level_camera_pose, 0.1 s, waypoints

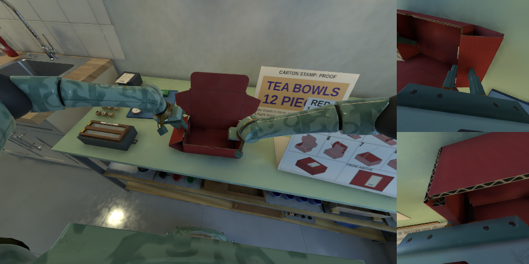R 187 515 373, 7 88 48, -99 0 13, 9. L -74 447 386, 40 89 20, -91 36 21, 28. Base. Head 6 52. Camera 539, 0 78 62, 100 0 0
R547629343507588548401500513009 L482612346540589520409536521028 B500500500 E500500

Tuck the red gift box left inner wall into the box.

R547630343507587549401501513008 L480613347534591521407530521028 B500500499 E499500
